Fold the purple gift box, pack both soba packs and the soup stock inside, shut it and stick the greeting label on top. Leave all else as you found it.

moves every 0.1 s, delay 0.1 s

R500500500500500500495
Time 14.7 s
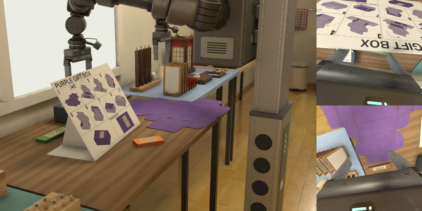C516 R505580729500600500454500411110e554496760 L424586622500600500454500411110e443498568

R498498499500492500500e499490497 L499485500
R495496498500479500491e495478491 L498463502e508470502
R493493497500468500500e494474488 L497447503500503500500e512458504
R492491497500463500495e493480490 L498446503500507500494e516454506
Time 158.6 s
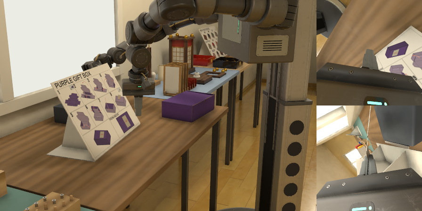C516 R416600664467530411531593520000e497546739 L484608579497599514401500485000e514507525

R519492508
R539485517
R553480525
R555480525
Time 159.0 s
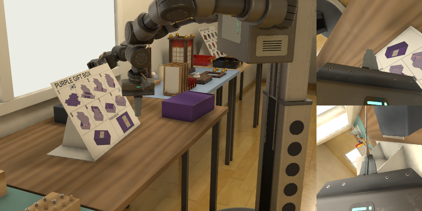C516 R424597667467530411531593520000e501543747 L483608579498599514401500485000e514507525

R554480524
R553480522
R553480519e539478538
R555479514
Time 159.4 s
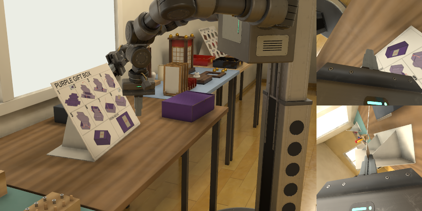C516 R444589677466530411531593520000e514535766 L484608579498599514401500485000e514507525

R557477506
R557477496
R554477485
R551478476
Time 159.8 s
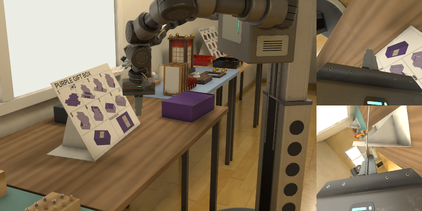C516 R465581679466530411531593520000e529529778 L484607579497599514401499485000e514507525

R548479468
R543481463
R533485455e483502492
R523491448e466506482
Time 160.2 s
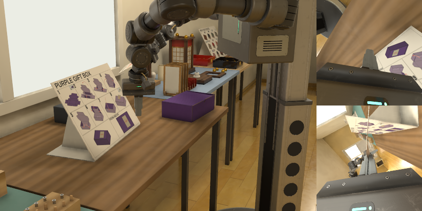C516 R483573667467530411531593520000e534527781 L484607579497599514401499485000e514507525

R511496442500499500500
R503500444
R500501461
R500501483
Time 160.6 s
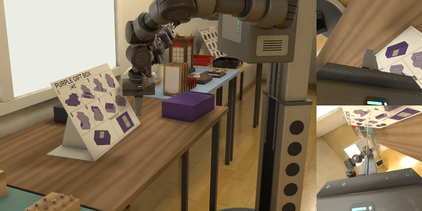C516 R487572646468530410531593520000e519531771 L484608579498599514401500485000e514507525

hold
hold
hold
hold
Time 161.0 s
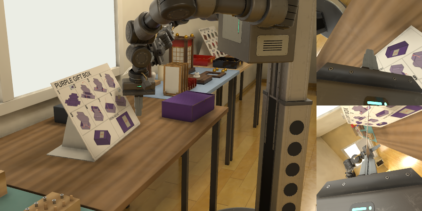C516 R488572645467530410531593520000e516533767 L484607579497599514401499485000e514507525

hold
R499500499
hold
hold
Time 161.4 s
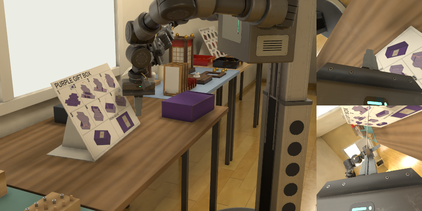C516 R487572644467530410531593520000e515533767 L484607579497599514401499485000e514507525

hold
B500500499
B497500492
B491500479
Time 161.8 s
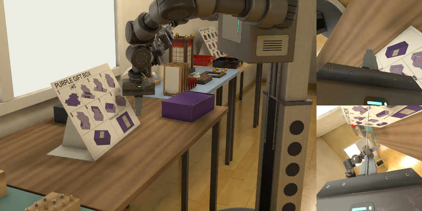C516 R487572644467530411531593520000e515533767 L484608579498599514401500485000e514507525

R501499502 L501499502 B483500466
R503499504 B476501455
B471501447
R503499501 L502499501 B468501439
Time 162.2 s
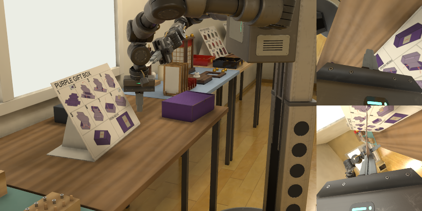C516 R497572661456530415533593516000e536533777 L485608597500599514400500498000e509507536

R501499499500501500500 B466501435
B464502429
L500499500 B465501430
B468501434
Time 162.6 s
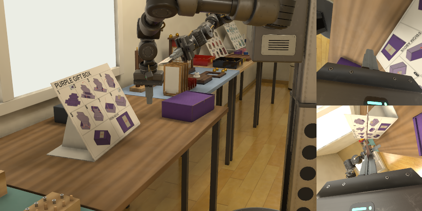C516 R519572683439530427536593509000e581533788 L494608623502599514402500519000e505507559

R501499500 B472501443
B477500452
B483500466
R497501498 L498502498 B491500479
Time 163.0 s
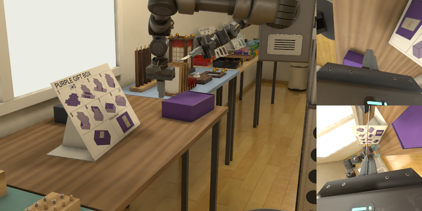C516 R540572697428530437537593503000e620533791 L505607641504599513406499534000e506507578

hold
R497501499500499500500 L498501498
L498501499
hold
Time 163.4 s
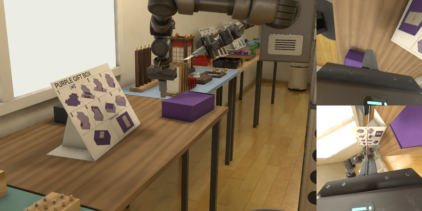C516 R541572698427530439537593502000e627533791 L506608643505599513407500536000e506507581

hold
hold
hold
hold
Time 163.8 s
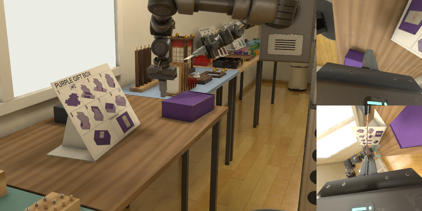C516 R542572699427530439536593502000e628533791 L507607644505599513407499537000e506507582

hold
hold
R502514499497495501500 L514499517500505500500
R503529498494490502500 L527499534500509500500
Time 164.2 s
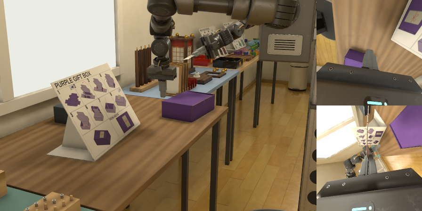C516 R542572699427530438536593502000e628533791 L506608644505599513407499537000e506507582

R504541498491487502500 L535499546500513500500
R505541500491487502500 L532499543499512500500
R505542499491487502500 L521499527500508500500e507499530
R505542497491487502500 L510500511
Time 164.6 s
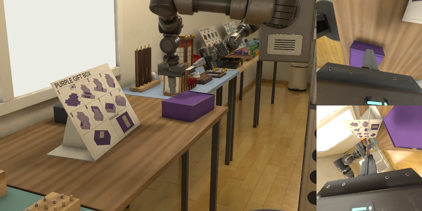C516 R543587698438521425534594498000e627541789 L518607660507599512414500551000e508508596

R504537495491487502500
R503529496492489502500
R502517499495493501500
hold
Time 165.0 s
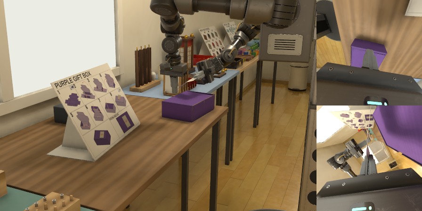C516 R545600697450510414533594492000e623550785 L519607661507599512414499552000e509507599

R501500500
hold
hold
hold
